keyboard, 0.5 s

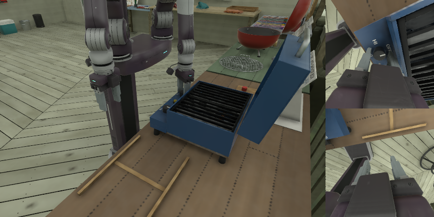R -191 378 595, 0 100 1, -53 1 -85, 60. L 102 472 841, 0 100 0, 43 0 -90, 48. Base. Camera 594, 0 56 83, 100 0 0

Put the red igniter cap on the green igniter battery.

L> d6 r47 w7
